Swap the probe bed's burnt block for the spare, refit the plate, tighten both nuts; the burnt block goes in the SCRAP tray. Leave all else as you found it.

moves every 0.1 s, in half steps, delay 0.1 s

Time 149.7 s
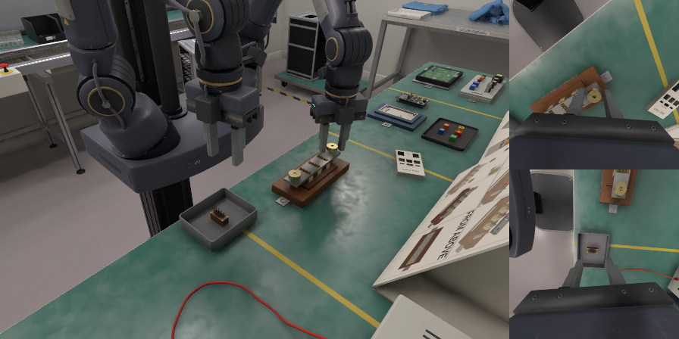C536 R486580369500600500584500446043e426483402 L544603414500600500596500527035e523493469

L499500502500390500500
L499498502500390500500
L499498502500386500500
L500498500500386500500
L499500502500390500500
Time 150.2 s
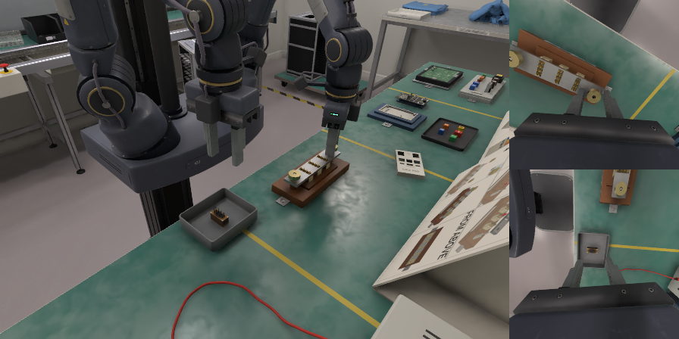C536 R486580369500600500584500446043e426483402 L544603414500600500535500594035e515491464

L499500502500388500500
L499498502500388500500
L499498502500388500500
L499498502500390500500
L499500502500390500500
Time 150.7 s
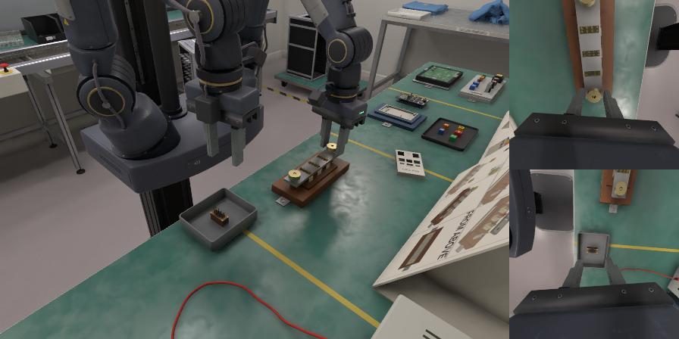C536 R486580369500600500584500446043e426483402 L544603414500600500430500571035e506491457

L499500502498388499500
L499500502500388500500
L499498502500390500500e453518462
L499498502500392500482
L499498502500402500500
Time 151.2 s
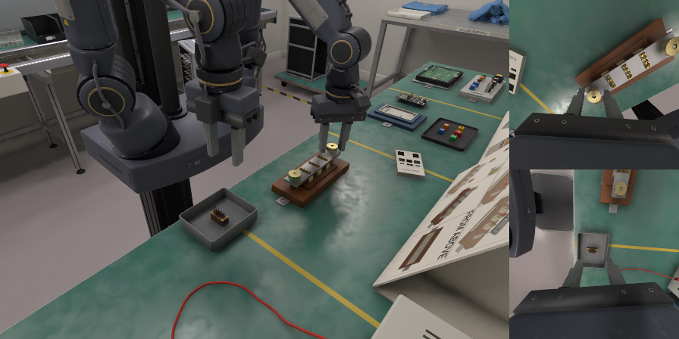C536 R486580369500600500584500446043e426483402 L544603414500600500403500476035e495494449

L499500502500422500500
L500500503500454500500
L499500502500484500500
L499498502
hold
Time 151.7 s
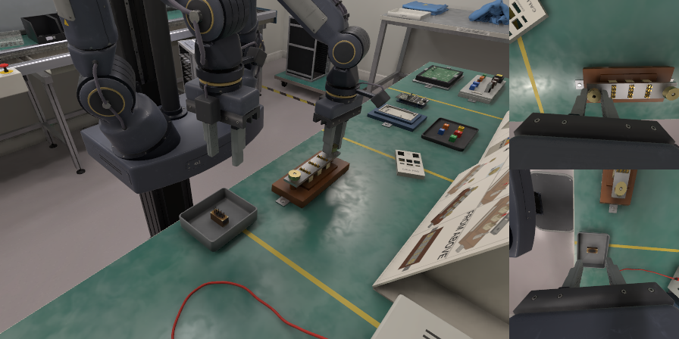C536 R486580369500600500584500446043e426483402 L544603414500600500425500434025e489497443

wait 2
L499498502500532500500
L499498502500566500500
L499498502500592500500
L499498502500604500500
L499500502500612500500
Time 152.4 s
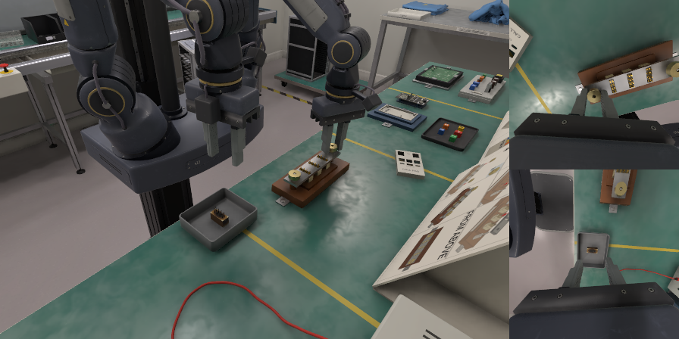C536 R486580369500600500584500446043e426483402 L544603414500600500405500470025e493495447

L499500502500614500500
L499498502500612500500
L499498502499610502500
L499498502499610502500
L499498502500612500500
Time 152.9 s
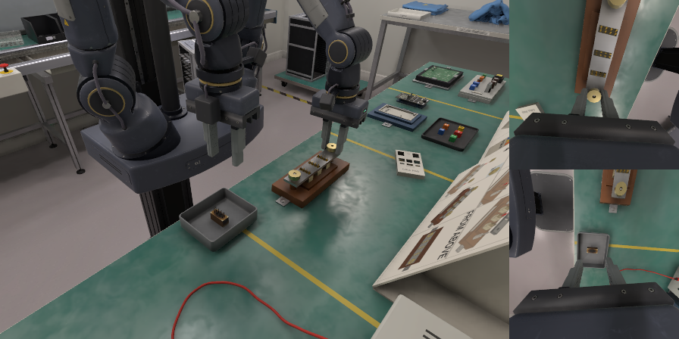C536 R486580369500600500584500446043e426483402 L544603414500600500425500567025e504492456

L499500502500610500500
L499500502499612502500
L499498502500614500500
L499498502500612500500
L499498502500610500500
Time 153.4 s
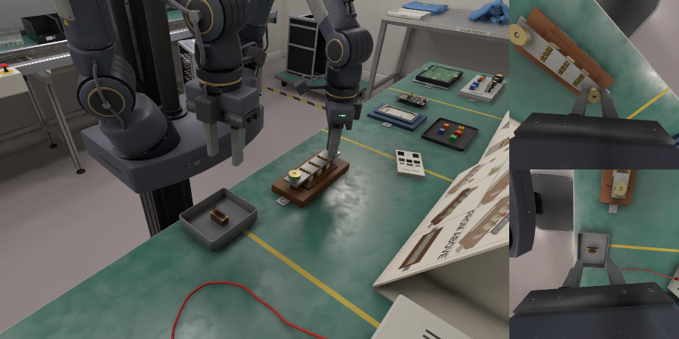C536 R486580369500600500584500446043e426483402 L544603414500600500520500598025e514491463

L499498502500610500500
L499498502500610500500
L499500502500612500500
L499498502500614500500
L499498502500610500500
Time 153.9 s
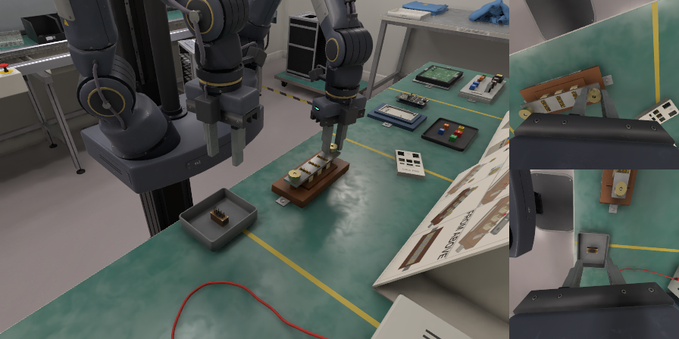C536 R486579369500600500584500446043e426483402 L544603414500600500594500533025e522493468

L499498502500614500500
L499498502500614500500
L499498502500612500500
L499498502500612500500
L499498502500612500500
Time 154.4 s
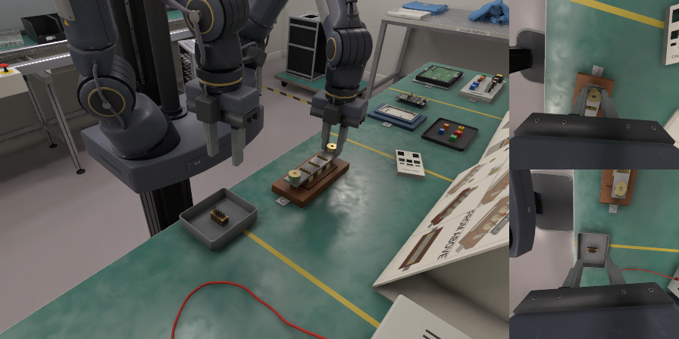C536 R486580369500600500584500446043e426483402 L544603414500600500576500435025e529495473

L499498502500612500500
L499498502500612500500
L499498502500612500500
L499498502500614500500
L499498502500610500500
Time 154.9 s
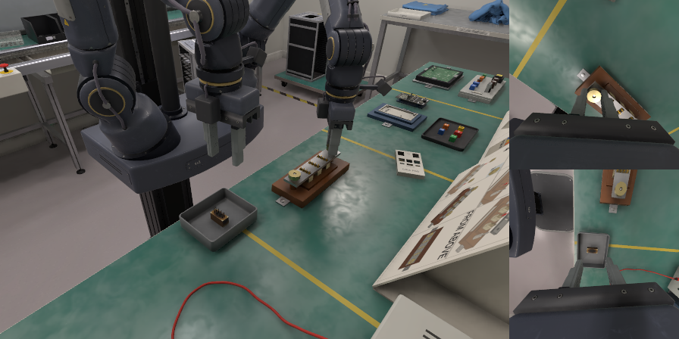C536 R486580369500600500584500446043e426483402 L544603414500600500483500401025e536498477

L499498502500614500500e519512508
L499498502500608500500
L499498502500600500500
L499498502500580500510
L499498502500548500500
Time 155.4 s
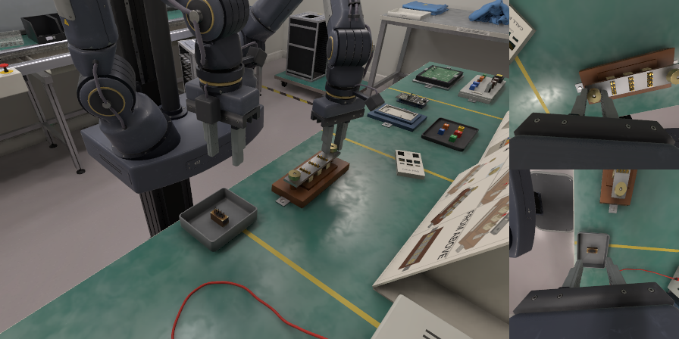C536 R486580369500600500584500446043e426483402 L544604414500600500408500460025e541502479

hold
hold
L497500500500494500500
L497500500500468500500
L499500502500436500500
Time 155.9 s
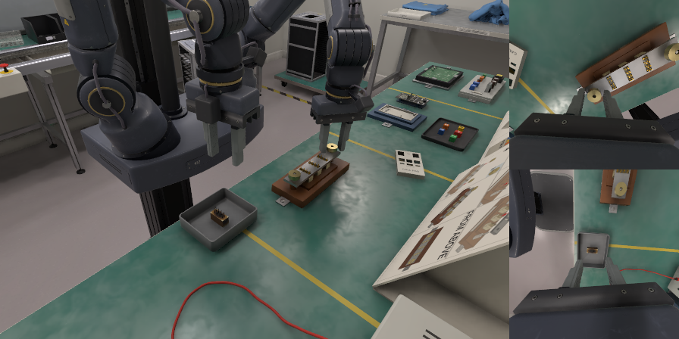C536 R486580369500600500584500446043e426483402 L544603414500600500402500480035e542503480

L499498502500410500500
L499498502498396499500
L499498502498388499500
L499498502500390500500
L497498500500388500500
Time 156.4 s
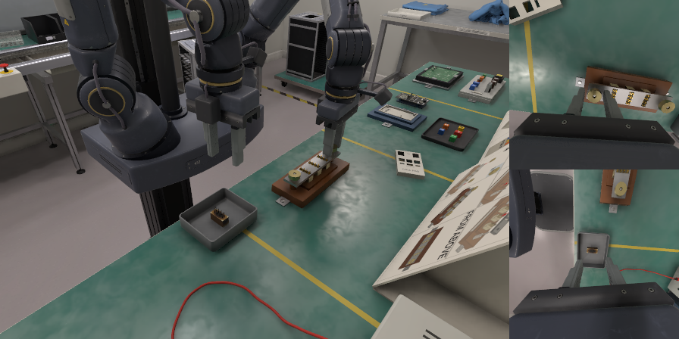C536 R486580369500600500584500446043e426483402 L544604414500600500440500420035e537499478

L497498500500390500500
L499498502500388500500
L499498502500388500500
L499498502500386500500
L499500502500390500500
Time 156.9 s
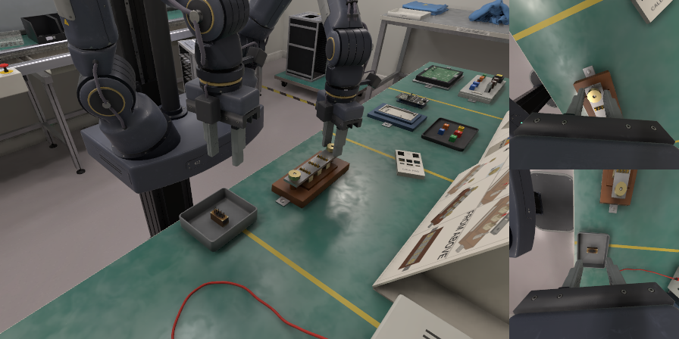C536 R486580369500600500584500446043e426483402 L544603414500600500538500408035e531496474

L500500500500388500500
L499498502500386500500
L499498502500388500500
L499498502500388500500
L499500502500388500500e469492478
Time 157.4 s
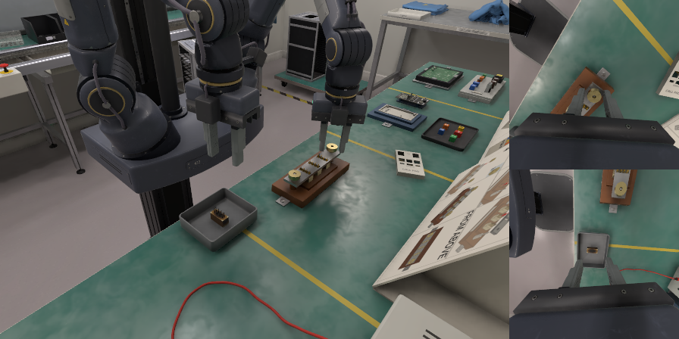C536 R486580369500600500584500446043e426483402 L544603414500600500600500495035e525493470

L499500502500388500500
L497498500500388500500
L499498502500390500500
L499498502500388500500
L499500502500388500500
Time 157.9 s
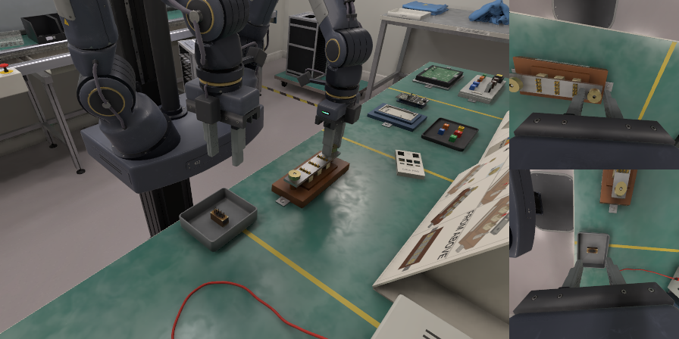C536 R486580369500600500584500446043e426483402 L544604414500600500555500584035e517492465

L499500502500388500500
L499498502500390500500
L499498502500390500500
L499498502500388500500
L499500502500390500500
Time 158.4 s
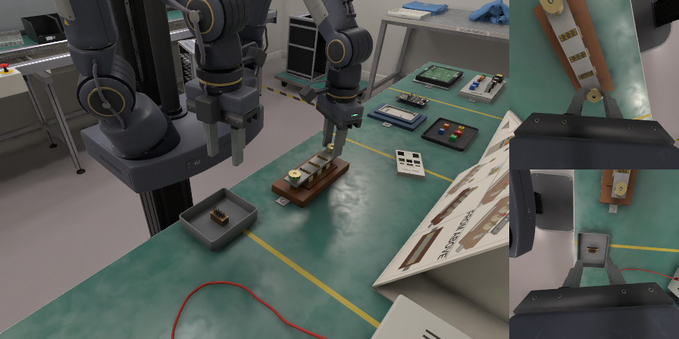C536 R486580369500600500584500446043e426483402 L544604414500600500455500589035e508491459

L499500502498390499500
L499498502500388500500
L499498502500390500500
L500500500500388500500
L499500502500390500482e453520460
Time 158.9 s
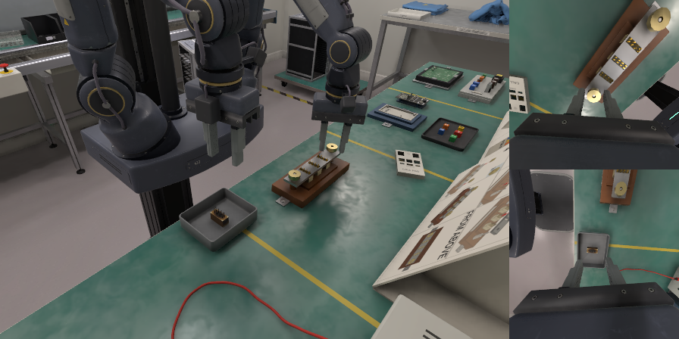C536 R486580369500600500584500446043e426483402 L544603414500600500400500507035e498493451

L499498502500404500500
L499498502500420500500
L500500503500454500500
L499500502
L499498502500498500500
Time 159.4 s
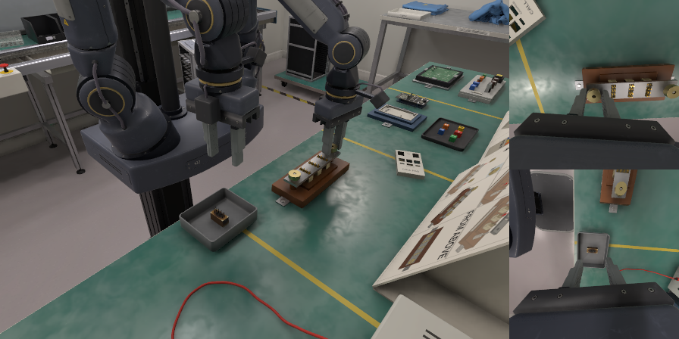C536 R486580369500600500584500446043e426483402 L544603414500600500423499436028e489497443

hold
hold
L499498502500500500504
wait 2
L499500502500534500500
L499500502500568500500
L499500502500590500500
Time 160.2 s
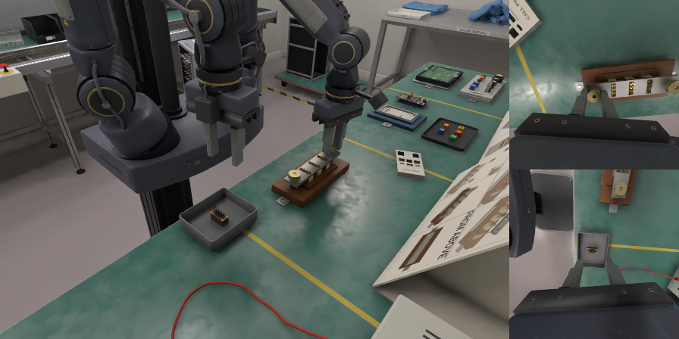C536 R486580369500600500584500446043e426483402 L544604414500600500419500441025e490497444

L499500502500602500500
L499500502500608500500
L499500502500612500500
L499500502500614500500
L499500502499612502500
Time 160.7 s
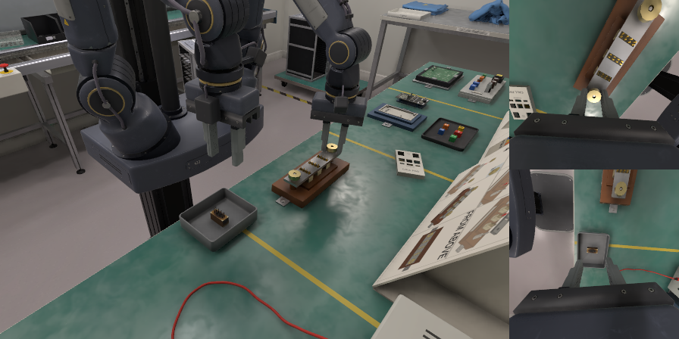C536 R486580369500600500584500446043e426483402 L544604414500600500409500541025e500493452

L499500502499610502500
L499500502499612502500
L499500502500610500500
L499500502500614500500
L499500502500612500500
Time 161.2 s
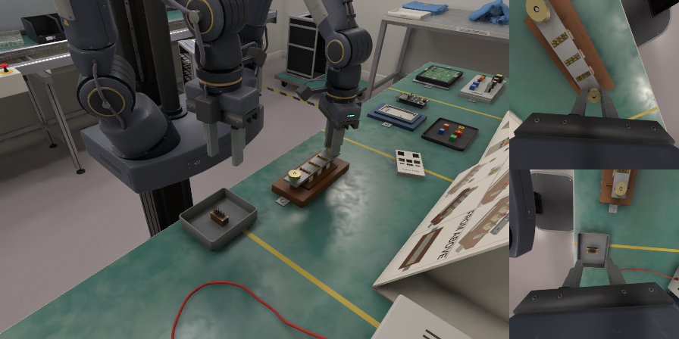C536 R486580369500600500584500446043e426483402 L544604414500600500488500599025e510491460

L499500502500612500500
L499500502500610500500
L499500502500612500500
L499500502500612500500
L499500502500612500500
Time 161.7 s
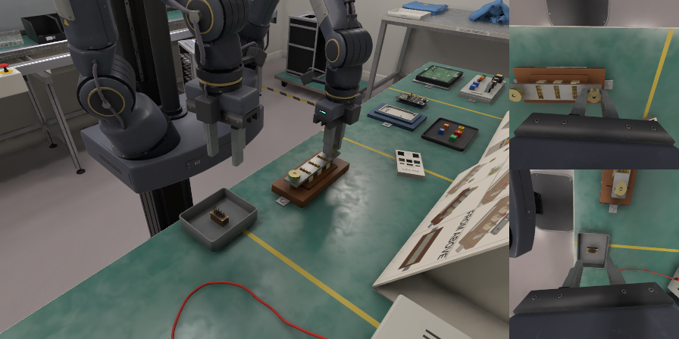C536 R486580369500600500584500446043e426483402 L544604414500600500579500561025e519492466

L499500502500614500500
L499498502500610500500
L499498502500610500500
L499500502500612500500
L499500502500612500500
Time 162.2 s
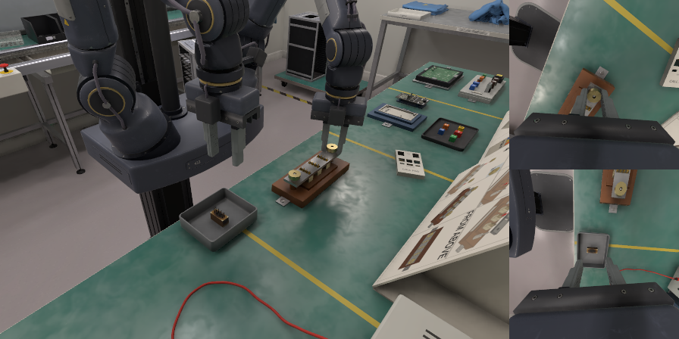C536 R486580369500600500584500446043e426483402 L544604414500600500596500472025e527494471

L499500502500612500500
L499500502500612500500
L499498502500610500500
L499498502500612500500
L499500502500612500500
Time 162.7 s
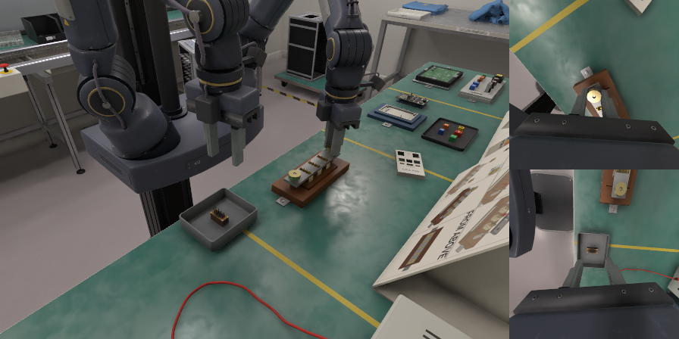C536 R486580369500600500584500446043e426483402 L544604414500600500514500401025e533497475

L499500502500610500500
L499500502500612500500
L499500502500610500500e518512509
L499498502500612500500
L499498502500598500500
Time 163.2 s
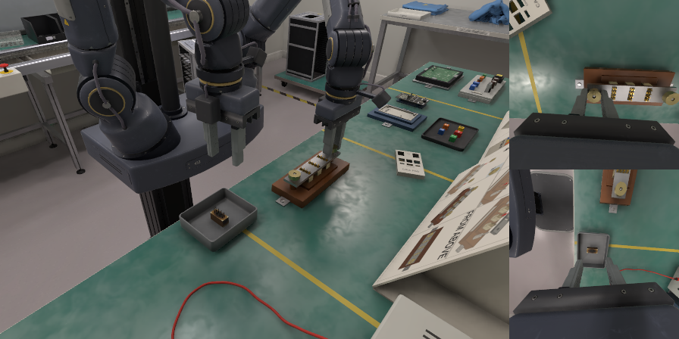C536 R486580369500600500584500446043e426483402 L544604414500600500422500437025e539501478

L499498502500578500510
L499498502500548500500
hold
hold
hold
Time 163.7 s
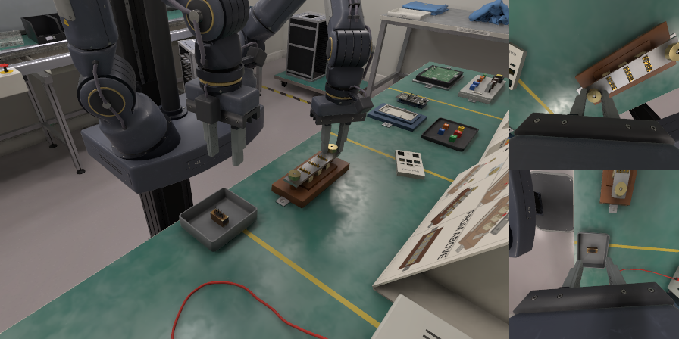C536 R486579369500600500584500446043e426483402 L544604414500600500402500481034e543503480

hold
L497500500500494500500
L497500500500468500500
L499500502500438500500
L499498502500410500500
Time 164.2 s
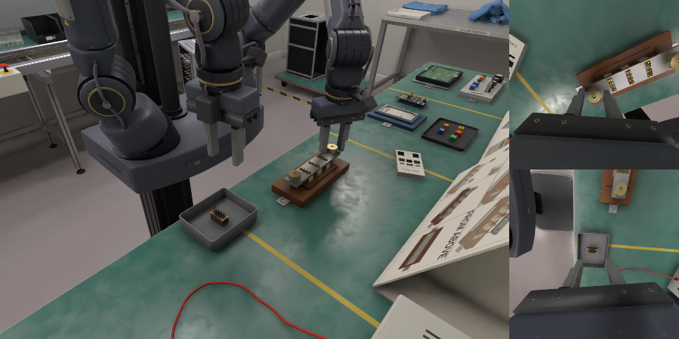C536 R486580369500600500584500446043e426483402 L544604414500600500406500465035e542503480

L497498500498396499500
L499498502498392499500
L499498502500388500500
L499498502500388500500
L499498502500386500500
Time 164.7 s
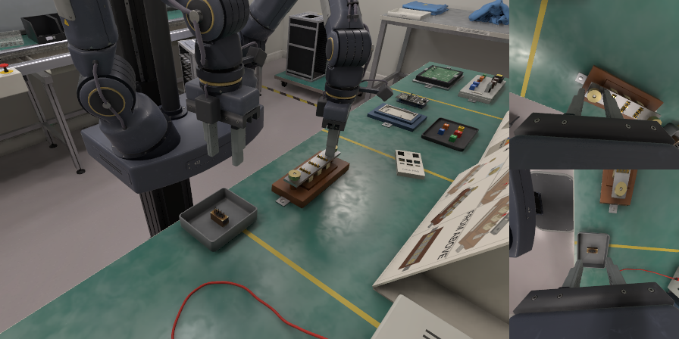C536 R486580369500600500584500446043e426483402 L544604414500600500477500403035e537499477

L499498502500390500500
L499500502500386500500
L499500502500388500500
L499498502500388500500
L499498502500390500500
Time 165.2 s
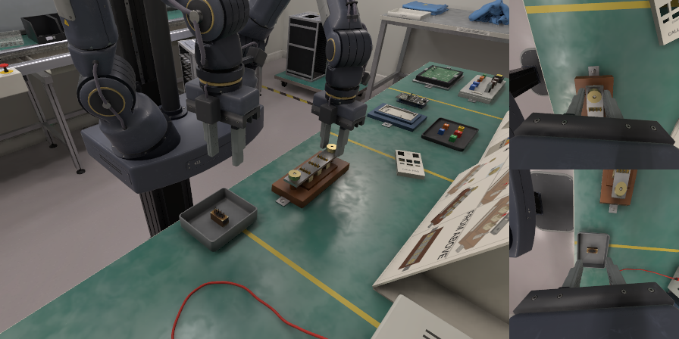C536 R486580369500600500584500446043e426483402 L544604414500600500565500424035e530496473

L499498502500388500500
L497498500500388500500
L498498499500390500500
L499500502500390500500e469492478
L499500502500386500500
